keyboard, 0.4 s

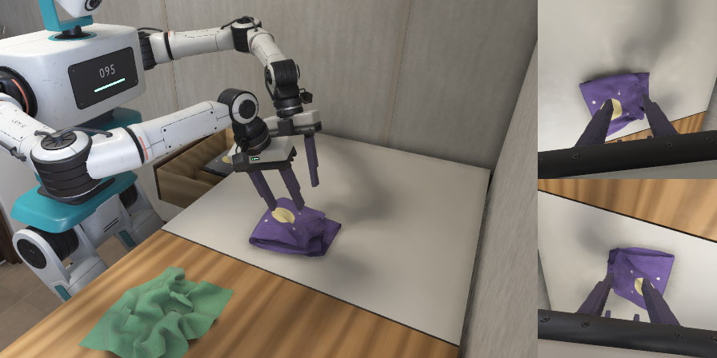R 35 500 737, 36 92 12, -87 29 39, 57. L 78 503 836, 18 94 -30, 87 -29 -39, 57. Base. Camera 1417, 0 51 86, 100 1 0

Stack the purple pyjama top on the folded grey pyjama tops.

R> a50 f4 w21 i1 j1 z3 L> a51 f4 w18 i2 q1 j1 z3
